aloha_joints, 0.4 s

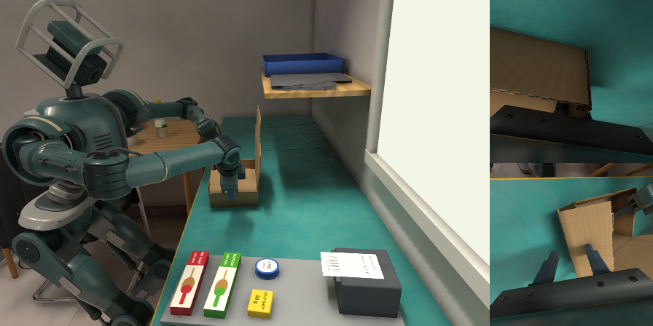R joints 92 30 -95 85 -61 61 -142, 499 -18 86, -8 58 -81, -13 80 58, 52. L joints 72 63 -83 125 53 -80 74, 449 255 19, 44 8 -89, -15 99 1, 9. Torso joints 253. Base. Camera 707 -948 539, -16 92 -36, 99 16 -4
[1.258, 1.097, -1.445, 2.188, 0.920, -1.394, 1.290, 0.08, 1.607, 0.531, -1.666, 1.484, -1.058, 1.071, -2.483, 0.47, 0.253, 0.000, 0.000, 0.000]

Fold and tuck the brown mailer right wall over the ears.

[1.223, 1.097, -1.473, 2.188, 0.857, -1.353, 1.310, 0.07, 1.574, 0.548, -1.636, 1.437, -1.016, 1.110, -2.583, 0.49, 0.251, 0.000, 0.000, 0.001]
